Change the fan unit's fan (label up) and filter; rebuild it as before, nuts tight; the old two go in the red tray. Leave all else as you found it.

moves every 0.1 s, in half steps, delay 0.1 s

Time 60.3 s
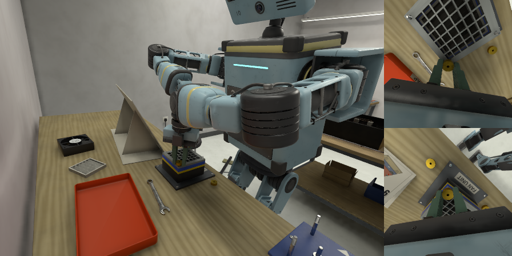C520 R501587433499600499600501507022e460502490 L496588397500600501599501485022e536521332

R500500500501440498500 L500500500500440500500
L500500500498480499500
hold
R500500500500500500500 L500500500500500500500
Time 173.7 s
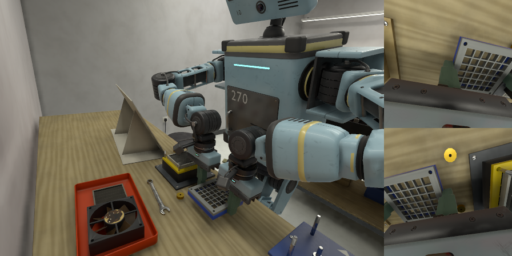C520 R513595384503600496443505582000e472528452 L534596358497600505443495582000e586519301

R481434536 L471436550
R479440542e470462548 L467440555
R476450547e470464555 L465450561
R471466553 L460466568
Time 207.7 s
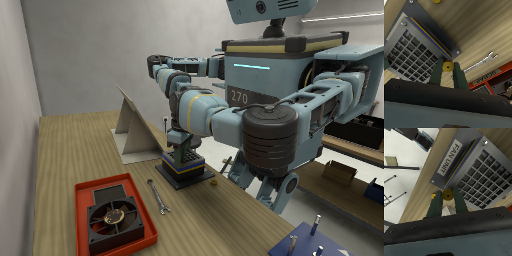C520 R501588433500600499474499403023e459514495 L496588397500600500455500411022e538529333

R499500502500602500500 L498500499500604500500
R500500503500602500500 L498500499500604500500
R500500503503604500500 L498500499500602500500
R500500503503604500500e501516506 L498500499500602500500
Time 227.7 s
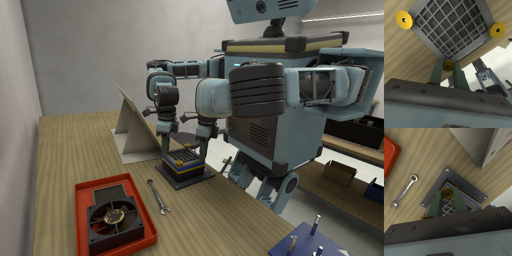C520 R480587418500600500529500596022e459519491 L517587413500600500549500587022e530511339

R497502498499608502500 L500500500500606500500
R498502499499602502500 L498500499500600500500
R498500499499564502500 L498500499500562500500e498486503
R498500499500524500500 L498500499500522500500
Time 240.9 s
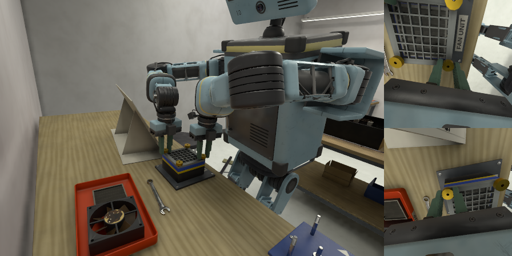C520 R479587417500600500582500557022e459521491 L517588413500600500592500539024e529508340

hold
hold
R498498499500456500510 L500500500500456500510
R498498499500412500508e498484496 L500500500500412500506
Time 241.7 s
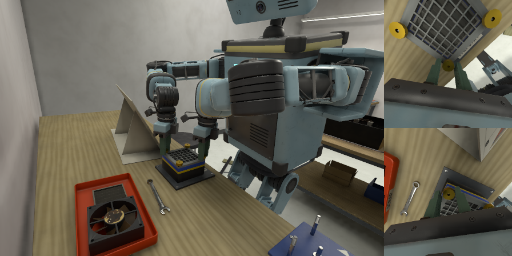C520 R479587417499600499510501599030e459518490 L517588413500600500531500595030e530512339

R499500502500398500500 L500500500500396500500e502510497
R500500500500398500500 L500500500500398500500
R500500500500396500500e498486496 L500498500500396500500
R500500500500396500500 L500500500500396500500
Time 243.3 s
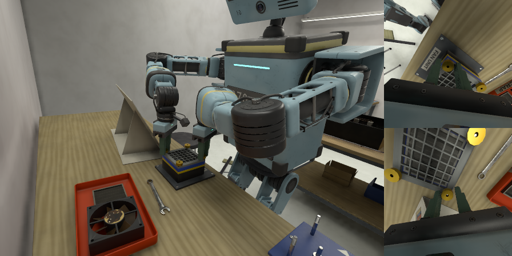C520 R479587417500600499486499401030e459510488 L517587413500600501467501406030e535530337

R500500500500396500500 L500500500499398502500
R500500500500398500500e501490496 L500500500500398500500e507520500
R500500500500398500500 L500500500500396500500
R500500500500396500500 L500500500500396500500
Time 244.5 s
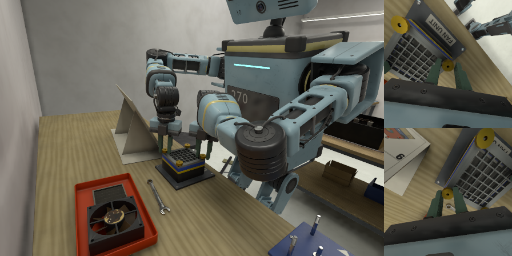C520 R479587417499600500596501471022e459507487 L517587413500600500588500452025e538541339

R502500501500604500494 L500500500500604500500
R503500500500602500500 L500500500500602500500
R503500500500602500500e500506503 L500500500500602500491e491466496
R503500500500604500500 L501500498502604501500
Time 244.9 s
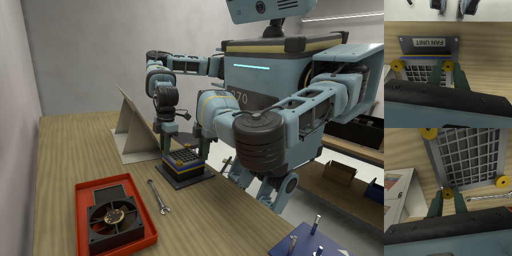C520 R479587417499600500548500412022e459508488 L517588413500600500529500404024e536535338

R504500498500604500500 L501500498500602500500
R504500498500604500500e499506502 L501500498500602500500
R504500498500602500500 L501500498500604500500
R504500498500602500500 L501500498500604500500
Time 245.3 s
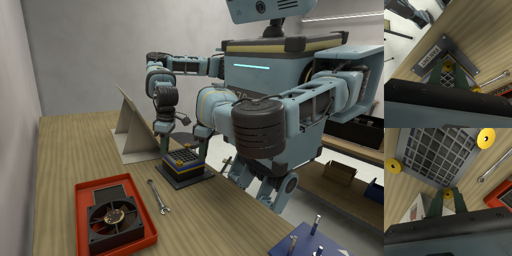C520 R479587418499600500463499407022e459510489 L517588413500600500445500417024e534527337

R504500495500602500500 L501500498500602500500
R504500495500602500500e500506500 L501500498500602500500
R504500495497602500500 L501500498501602498500
R502500494497604500500 L501500498501604498500
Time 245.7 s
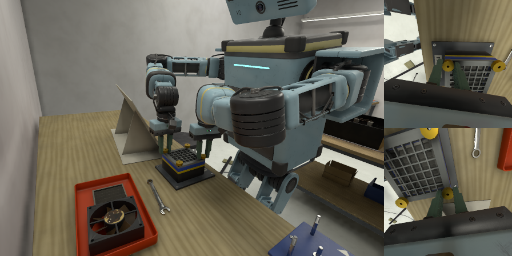C520 R479587418499600500413499450022e459512489 L517588413500600500405500470024e533524337

R502500494499604502500e500508500 L501500498500604500500e493472502
R502500494499604502500 L500500497500604500500
R500500493497602500500 L500500497500602500500
R499500494497602500500e500508503 L500500497500602500500
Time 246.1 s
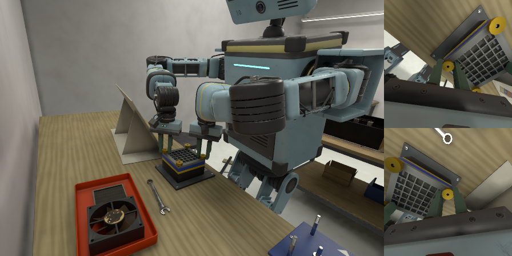C520 R479587418499600500403499526022e459514490 L517588413500600501411500546024e532518338

R499500494499602502500 L500500497500604500500
R499500494499604502500 L500500497500604500500
R499500494499604502500 L498500499500602500500
R498500496499602502500e500508503 L498500499500602500500
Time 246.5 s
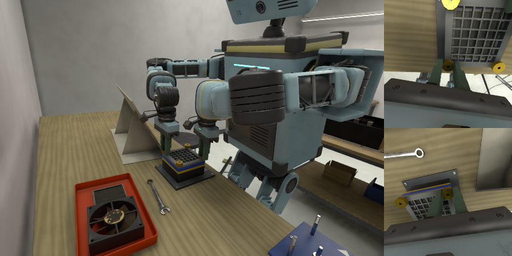C520 R480587418499600500449500586022e459516490 L517588413500600500468500595024e531515338

R498500496499602502500 L498500499500604500500
R498500496499604502500 L498500499500604500500
R498500496499604502500e500510503 L498500499500602500500e496478505
R497500498499602502500 L498500499500602500500
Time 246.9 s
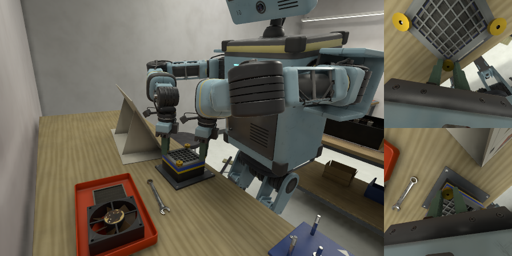C520 R480587418500600500533500594022e459519491 L517588413500600500552500585024e530510339

R497500498499604502500 L498500499500604500500
R497500498499598502500e500510503 L500500500500596500500
R498500499499560502500 L500500500500560500500
L500498500500522500500
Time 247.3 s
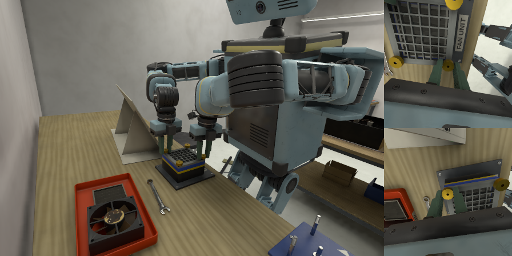C520 R479587417500600500582501557022e459521491 L517588413500600500592500539024e529508340

R498500499500504500500
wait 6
L500496500
hold
hold
R498500499500454500510 L500496500500456500510
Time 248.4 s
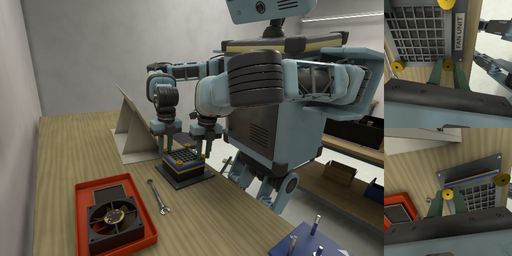C520 R479587417500600500584501554022e459521491 L517588413500600500594500535024e529507340

R498500499500410500508 L500496500500410500506
R500500500500394500500e500484497 L500498500500394500500
R502502501500392500500 L500502500500394500500
R500500500500392500500 L500500500500394500500
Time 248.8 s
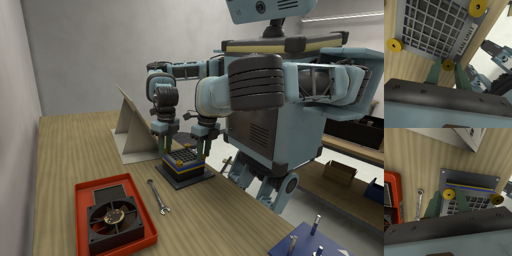C520 R479587417499600500546501589030e459520491 L517587413500600500563500578030e530509340

R502502501500394500500e497486498 L500502500500392500500
R500500500500394500500 L500500500500392500500
R500498500500392500500 L500500500500394500500e502512497
R500498500500392500500 L500500500500394500500
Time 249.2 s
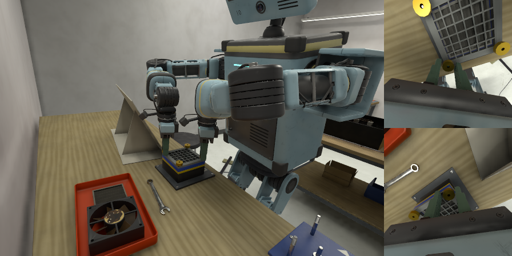C520 R479588417499600499468500595030e459517490 L517587413500600500488500599030e530513339

R500500500500394500500 L500500500500394500500
R500502500501394498500e499486494 L500500500500392500500
R500500500500394500500 L500500500500392500500
R500498500500394500500 L500500500500394500500
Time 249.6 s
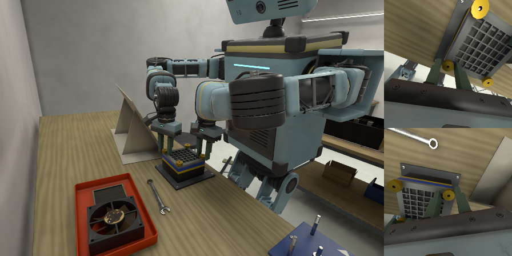C520 R479588417499600499409500542030e459515490 L517587413500600501420500560030e531517338

R499500502500394500500e500488497 L500500500500394500500
R500500500500392500500 L500500500499394502500
R500500500500392500500 L500500500500394500500
R500500500500394500500 L500500500500394500500
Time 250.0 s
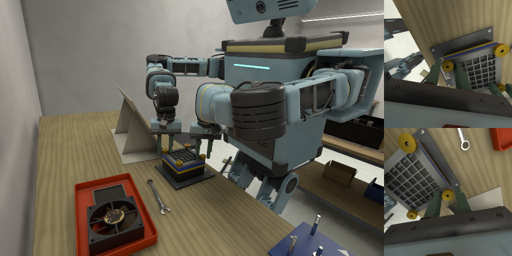C520 R479587417499600499411499455030e459512489 L517587413500600501403500475030e533523337

R500500500500394500500e499486494 L500500500498392499500
R500500500500392500500 L500500500498392499500
R500500500500392500500 L500500500500394500500
R500500500500394500500 L500500500499394502500
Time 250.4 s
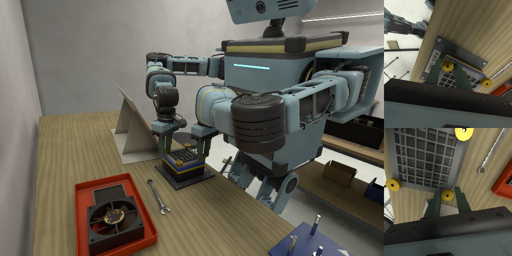C520 R479587417499600499471499404030e459510488 L517587413501600501451501413030e534528337

R500500500500394500500e501488496 L500500500499394502500
R500500500500394500500 L500500500500394500500
R500498500500408500487 L500500500500408500487
R500500500500482500500 L500502500498482499500e499498502
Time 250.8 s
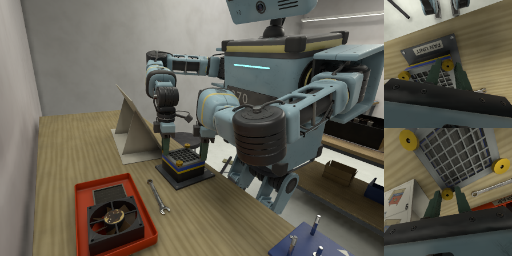C520 R479587417499600500547500412030e459508488 L517587412500600501527501404029e536534337

R500500497498562499500 L501500498498562499500
R500500497500600500500e499504502 L501500498500600500500
R500500497499608502500 L501500498500608500492
R500500497499608502492 L501500498500608500500
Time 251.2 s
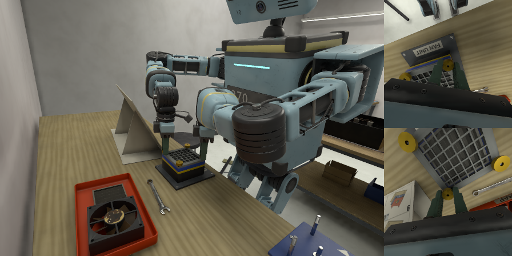C520 R479587418499600500506500400022e459509488 L517587413500600500485500401022e534529337

R500500497500610500500e500508503 L501500498501608498500
R500500497500610500500 L501500498501608498500
R500500497500610500500 L501500498500608500500
R500500497499608502500e500508503 L501500498500608500500e493470500
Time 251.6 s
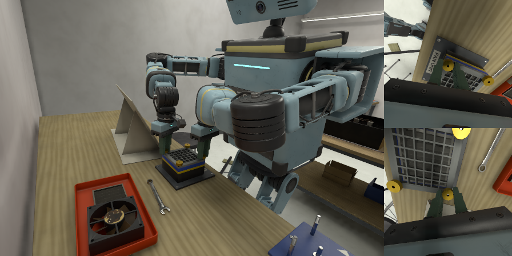C520 R479587418499600500439499420022e459511489 L517587413500600500424500435022e533525337

R500500497499608502500 L500500497500608500500
R500500497500610500500 L500500497500608500500
R500500497500610500500e500508500 L500500497500608500500
R500500497500608500500 L500500497501608498500
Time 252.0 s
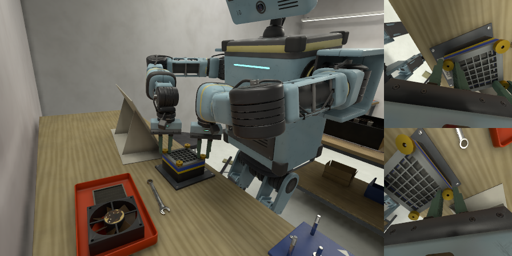C520 R479587418499600499401499489022e459513490 L517587413500600500401500510022e532520338

R500500497500610500500 L500500497501610498500
R500500497500610500500 L500500497500608500500
R500500497500608500500e500508500 L500500497500608500500
R500500497500610500500 L498500499500608500500e495474506
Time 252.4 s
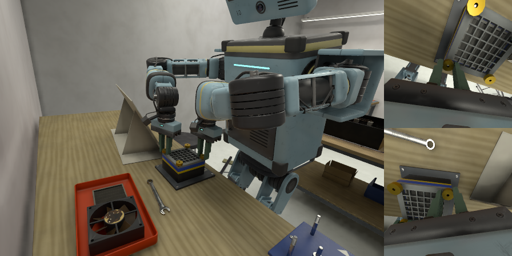C520 R479588418500600499423500564022e459516490 L517587413500600501439500579022e531516338

R500500497500610500500 L498500499500608500500
R500500497500612500500 L498500499500608500500
R501500498500604500500 L498500499500600500500
R500500497500568500490 L498500499500562500500
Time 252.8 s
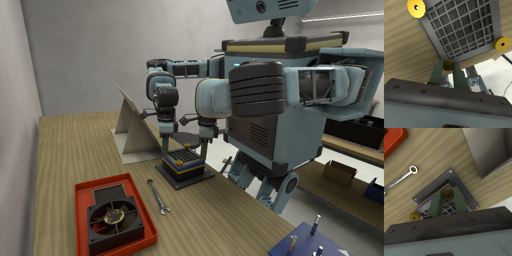C520 R479588418499600500492500600024e459518491 L517587413501600500515500599022e530511339

R500500497500528500490 L498500499500524500500
R500500497500506500490
hold
hold
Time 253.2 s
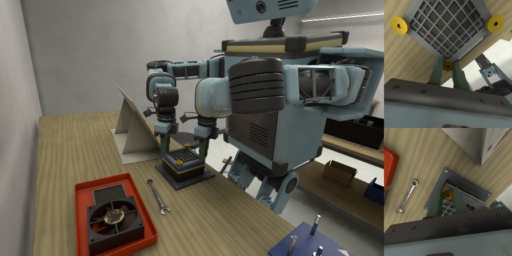C520 R479588418499600500522500598023e459519491 L517587413501600500541500591022e530510339

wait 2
R500500497499544502500e500500500 L498500499502544501500
R500500497499578502500 L498500499502580501500
R500500497498558499500 L500500500500560500500
R500500497498526499500 L501500498500524500500
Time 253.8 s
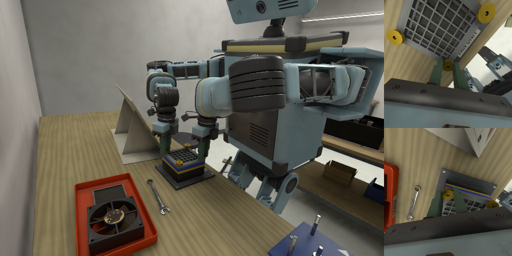C520 R479588418499600500548501588023e459520491 L517587413500600501565499576023e530509339

L500500500500508500500
hold
hold
hold
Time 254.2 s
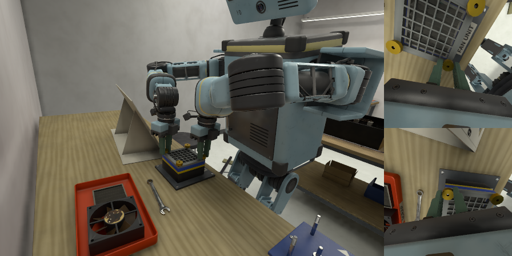C520 R479588418500600499556501583023e459520491 L517587413500600500572499569023e530509340

hold
L500502500
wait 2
R500500497500544500500 L500502500500544500500
R500500497500580500500e500506500 L500502500500580500500e496484505
R498500499500562500500 L500502500500560500500
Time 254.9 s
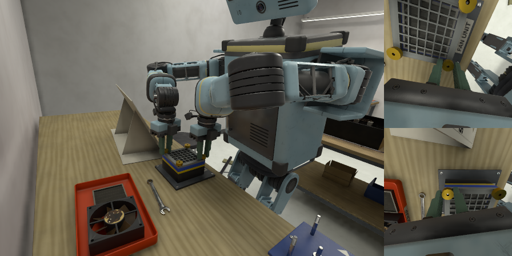C520 R479588417500600499578501563024e460521491 L517588413500600500589499545024e529507340

L501502498500522500500
hold
hold
R498500499500502500513 L501502498500500500514
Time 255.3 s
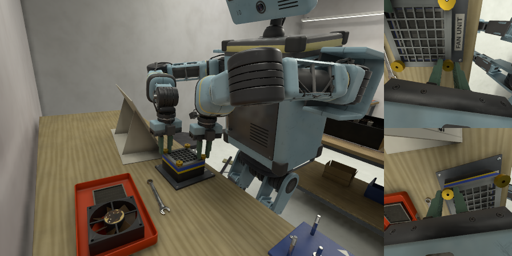C520 R479588417500600499583501555023e460521491 L517588413500600500593500536023e529507340

hold
hold
hold
hold
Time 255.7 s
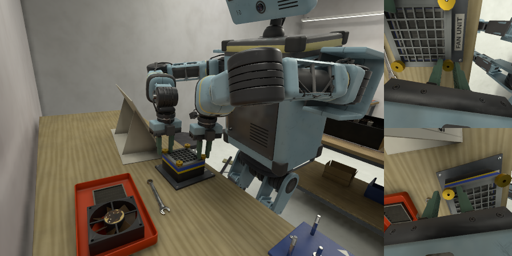C520 R479588417500600499584501554036e460521491 L517588413500600501593500535023e529507340

hold
L500500500500498500500
hold
hold
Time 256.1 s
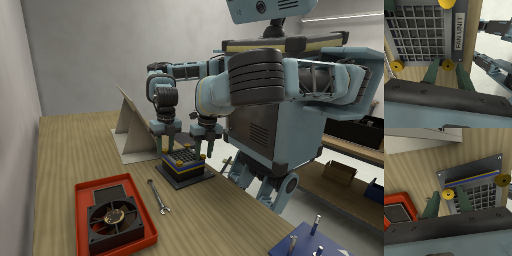C520 R479588417500600499584501554036e460521491 L517588413500600500593500536037e529507340

hold
R500500500500462500494 L497500500500464500493
R500500500499426502500 L497500500500428500500
R500500500499414502500 L500500500500414500500
R502500501500414500500e498484496 L500500500500412500500
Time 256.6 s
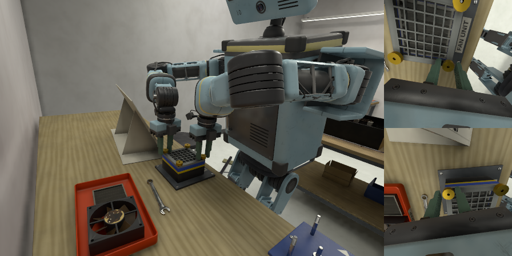C520 R479587417499600499560501580030e459520491 L517588413500600500576500566030e530509340

R502500501501414498500 L500500500500412500500
R500498500500412500500 L500500500500414500500
R500500500500414500500 L500500500500414500500
R500500500500426500487e498488496 L499500502500426500487
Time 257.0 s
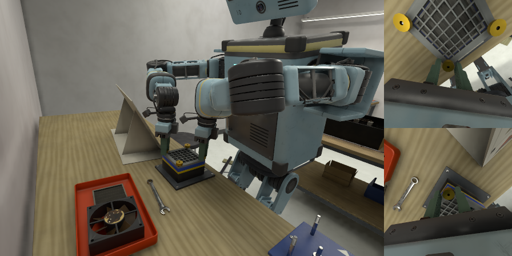C520 R479587417499600499507501600030e459518491 L517588413500600500528500596030e530511339

R500500500500486500500 L499500502500486500500
R500498500500552500500 L500500500500552500500
R501498498500584500500 L500500500500584500500e496480505
R500500497500590500500 L500500500500590500500
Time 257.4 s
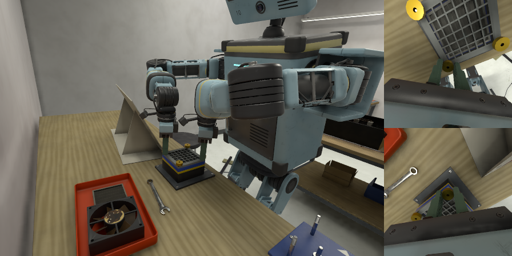C520 R479587418499600500494500600024e459518491 L517588413500600500515500599025e530512339

R500500497500590500500 L500500500500588500500
R501500498500586500490e502508501 L501500498500582500490
R500500497499554502490 L501500498500552500500
R498500499499520502490 L500500500500522500500
